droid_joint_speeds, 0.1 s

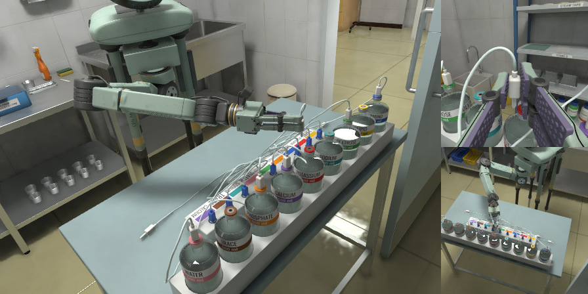R joints 49 113 -92 115 -16 -17 -51, 809 272 258, 63 78 -3, 78 -63 -2, 14. Torso joints 587. Base. Camera 1464 -99 666, -82 21 -53, 31 94 -12

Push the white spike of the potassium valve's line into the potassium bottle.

[-0.36, 0.28, -0.19, 0.01, 0.88, -0.77, -0.49, 1.00, -0.004, 0.000, 0.000, 0.00]
